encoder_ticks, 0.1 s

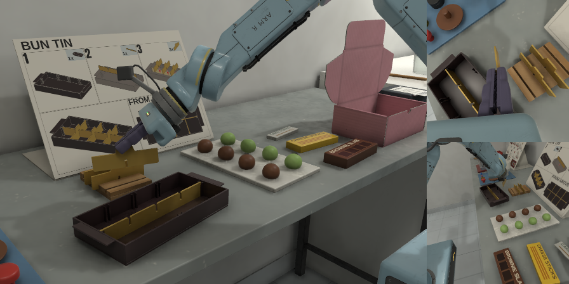R joints -21 39 26 97 91 8 56, 545 468 111, 34 71 -62, 91 -42 1, 2. Torso joints 465. Camera -94 827 369, 71 -63 -33, -66 -75 2
1808,2497,2341,3152,3088,2142,2690,2,465

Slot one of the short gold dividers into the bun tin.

1736,2473,2261,3167,3287,2144,2567,0,464
